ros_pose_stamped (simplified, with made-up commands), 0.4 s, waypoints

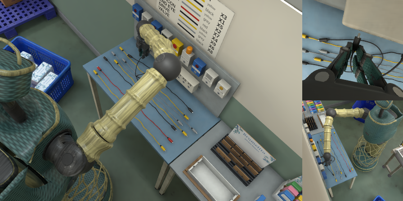R 846 -2 980, 4 -1 -100, -24 -97 0, 13. Base. Camera -39 -597 2272, 43 24 -87, 58 -81 6
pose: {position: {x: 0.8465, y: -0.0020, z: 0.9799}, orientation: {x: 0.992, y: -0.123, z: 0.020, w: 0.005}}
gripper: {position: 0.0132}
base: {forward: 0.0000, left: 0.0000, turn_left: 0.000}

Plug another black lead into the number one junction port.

pose: {position: {x: 0.8620, y: -0.0058, z: 0.9803}, orientation: {x: 0.992, y: -0.124, z: 0.021, w: 0.004}}
gripper: {position: 0.0000}
